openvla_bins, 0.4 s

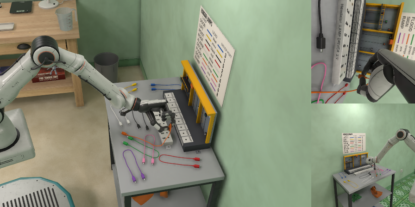R 74 122 1603, 60 79 -12, 74 -48 47, 0, tips 24 51 154, 26 79 157, 9 64 89, -14 61 79, -31 59 72. Base. Camera 2033, 4 -76 -65

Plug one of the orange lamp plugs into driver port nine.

126 137 137 127 130 125 0 128 130 127 129 126 127 128 128 128 128 128 128 128 128 128 128 128 128
